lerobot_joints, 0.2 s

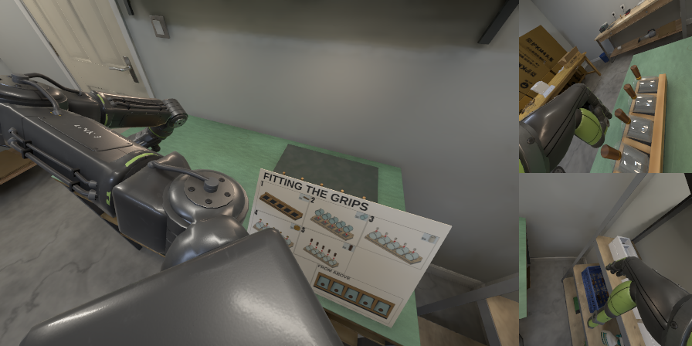R joints 123 40 -81 88 -93 97 -132, 505 -189 506, 0 0 -100, 100 0 0, 96, tips 15 -12 123, 21 106 124, 4 106 125, -13 107 122, -28 104 102. L joints 70 136 -102 101 64 -98 141, -111 682 174, -21 9 -97, 97 -13 -22, 0, tips 21 -44 80, 18 -48 125, 6 -43 74, -10 -40 67, -22 -38 60. Torso joints 446. Base. Head 66 46. Camera 52 76 616, 28 63 -72, 91 -41 0
{"right_j1.pos": 123.3, "right_j2.pos": 39.8, "right_j3.pos": -80.8, "right_j4.pos": 87.9, "right_j5.pos": -93.1, "right_j6.pos": 96.7, "right_j7.pos": -132.3, "right_grip.pos": 100, "right_thumb_x.pos": 14.9, "right_thumb_y.pos": -12.0, "right_thumb_z.pos": 123.1, "right_index_x.pos": 21.1, "right_index_y.pos": 105.7, "right_index_z.pos": 124.2, "right_middle_x.pos": 3.9, "right_middle_y.pos": 106.3, "right_middle_z.pos": 125.3, "right_ring_x.pos": -12.5, "right_ring_y.pos": 106.7, "right_ring_z.pos": 121.6, "right_little_x.pos": -28.1, "right_little_y.pos": 104.4, "right_little_z.pos": 102.2, "left_j1.pos": 69.8, "left_j2.pos": 135.6, "left_j3.pos": -101.7, "left_j4.pos": 100.7, "left_j5.pos": 64.1, "left_j6.pos": -97.7, "left_j7.pos": 141.1, "left_grip.pos": 0, "left_thumb_x.pos": 20.9, "left_thumb_y.pos": -44.3, "left_thumb_z.pos": 80.4, "left_index_x.pos": 17.7, "left_index_y.pos": -48.0, "left_index_z.pos": 124.7, "left_middle_x.pos": 6.1, "left_middle_y.pos": -43.4, "left_middle_z.pos": 74.5, "left_ring_x.pos": -9.9, "left_ring_y.pos": -39.9, "left_ring_z.pos": 66.5, "left_little_x.pos": -22.2, "left_little_y.pos": -38.4, "left_little_z.pos": 59.6, "t1.pos": 445.9, "forward.pos": 0.0, "left.pos": 0.0, "turn_left.pos": 0.0, "pan.pos": 66.0, "tilt.pos": 46.0}

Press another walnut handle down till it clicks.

{"right_j1.pos": 123.2, "right_j2.pos": 40.0, "right_j3.pos": -80.8, "right_j4.pos": 87.9, "right_j5.pos": -93.1, "right_j6.pos": 96.7, "right_j7.pos": -132.4, "right_grip.pos": 100, "right_thumb_x.pos": 14.9, "right_thumb_y.pos": -12.0, "right_thumb_z.pos": 123.1, "right_index_x.pos": 21.1, "right_index_y.pos": 105.6, "right_index_z.pos": 124.3, "right_middle_x.pos": 3.9, "right_middle_y.pos": 106.3, "right_middle_z.pos": 125.3, "right_ring_x.pos": -12.6, "right_ring_y.pos": 106.7, "right_ring_z.pos": 121.6, "right_little_x.pos": -28.2, "right_little_y.pos": 104.3, "right_little_z.pos": 102.2, "left_j1.pos": 70.6, "left_j2.pos": 134.4, "left_j3.pos": -103.1, "left_j4.pos": 97.0, "left_j5.pos": 64.5, "left_j6.pos": -96.9, "left_j7.pos": 140.9, "left_grip.pos": 0, "left_thumb_x.pos": 20.9, "left_thumb_y.pos": -44.4, "left_thumb_z.pos": 80.5, "left_index_x.pos": 17.1, "left_index_y.pos": -48.8, "left_index_z.pos": 125.2, "left_middle_x.pos": 6.1, "left_middle_y.pos": -43.4, "left_middle_z.pos": 74.7, "left_ring_x.pos": -10.0, "left_ring_y.pos": -39.9, "left_ring_z.pos": 66.4, "left_little_x.pos": -22.2, "left_little_y.pos": -38.4, "left_little_z.pos": 59.5, "t1.pos": 445.7, "forward.pos": 0.1, "left.pos": 0.1, "turn_left.pos": 0.0, "pan.pos": 65.9, "tilt.pos": 46.0}
